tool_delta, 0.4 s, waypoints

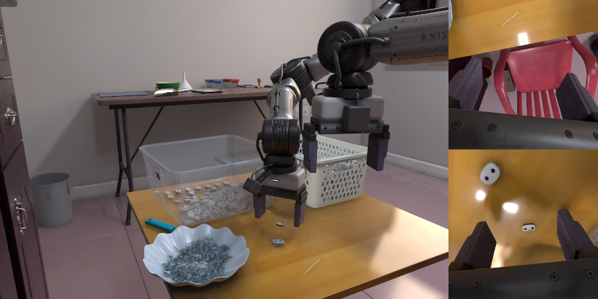R 114 314 668, 1 100 0, -86 0 51, 78. L 187 151 510, 0 100 0, 100 0 3, 94. Camera 350, 0 24 97, 100 2 0

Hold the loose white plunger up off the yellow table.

R501505518500500500454 L500500500
